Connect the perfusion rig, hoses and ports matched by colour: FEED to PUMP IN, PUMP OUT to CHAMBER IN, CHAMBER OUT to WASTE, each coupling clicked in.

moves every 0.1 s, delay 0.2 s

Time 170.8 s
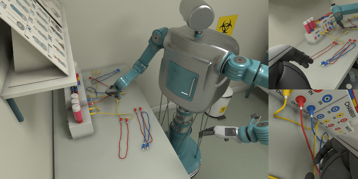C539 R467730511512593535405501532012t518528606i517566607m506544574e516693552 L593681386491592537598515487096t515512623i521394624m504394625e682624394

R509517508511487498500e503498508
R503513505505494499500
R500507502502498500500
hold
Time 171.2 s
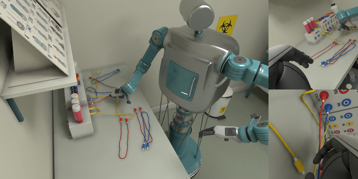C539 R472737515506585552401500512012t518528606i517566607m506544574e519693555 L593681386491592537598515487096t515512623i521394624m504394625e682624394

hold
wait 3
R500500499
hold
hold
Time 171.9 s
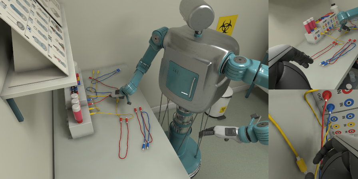C539 R472737515506585553401500512012t518528606i517566607m506544574e519693555 L593681386491592537598515487096t515512623i521394624m504394625e682624394

R499505497500498500500
R498510495
R498513494500498500500
R499512495
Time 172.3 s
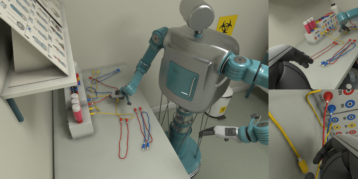C539 R471739514505585553401500510012t518528606i517566607m506544574e519693554 L593681386491592537598515487096t515512623i521394624m504394625e682624394

R500509496
R500506498
hold
Ri500499500
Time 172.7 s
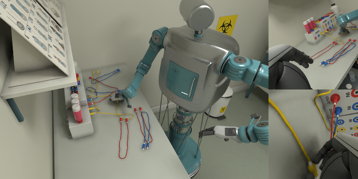C539 R471743512505585553400500510012t517528606i517566607m506544574e519694552 L593681386491592537598515487096t515512623i521394624m504394625e682624394

R500501500
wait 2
Rt501505500i501496500
hold
Ri500496500
Rt500502500i500496501
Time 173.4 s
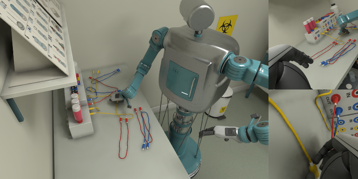C539 R471743512505585553400500509007t518531606i518563607m506544574e520694552 L593681386491592537598515487096t515512623i521394624m504394625e682624394

Ri500496501
Rt500502500i500496500
Rt500501500i500499500
R501500501t501502498i501497498m500500499
R501495501t501506496i501493496m500500497
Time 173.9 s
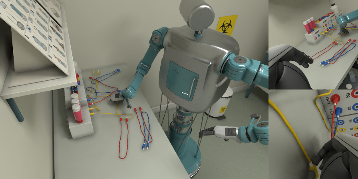C539 R471743512505585553400499510003t517533606i518559608m506544574e519694552 L593681386491592537598515487096t515512623i521394624m504394625e682624394

R500489501t501508496i502491496
R499483500t500504498i501495498m500500497
R500481500t500502499i501497499m500500497
R500487500i500497498m500500497
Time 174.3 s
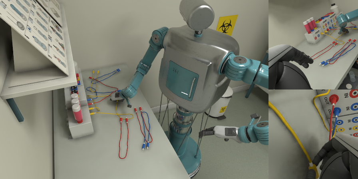C539 R471740512505585553400500509002t518534605i519559607m506544571e519694553 L593681386491592537598515487096t515512623i521394624m504394625e682624394

Rm500500497
Rt500504499i500495498m500500497
hold
Rm500500497
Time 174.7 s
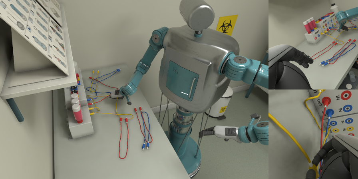C539 R471736512505585553400500509002t518534606i518559607m506544568e518693553 L593681386491592537598515487096t515512623i521394624m504394625e682624394

R499499498500497500500t500507497i501493497
R496496496500492499500t501509496i502492496m500501498
R491491492499483498500i502491495m500501498
R485485488499473497500
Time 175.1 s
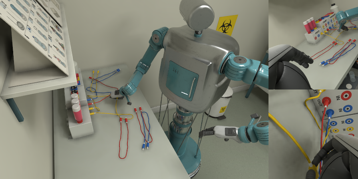C539 R471736512504585553400500508002t518534606i518558608m507544564e518693553 L593681386491592537598515487096t515512623i521394624m504394625e682624394

R482482486499466496500e477479525
R480480484499462495500t501510495i502490494
R479479483500460495500t501512494i502488493
R478479482500460495500t501514493i502486492
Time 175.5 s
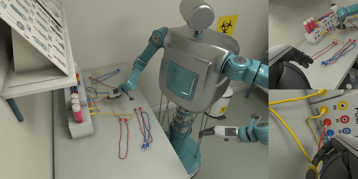C539 R463729506486585550406504467002t518534606i519558608m507545563e509685563 L593681386491592537598515487096t515512623i521394624m504394625e682624394

R478480481501460495500t502516491i502485490
R477481481501460495500t502518490i503483489
R476483481502460495500t502519488i504481487
R476483481502460496500
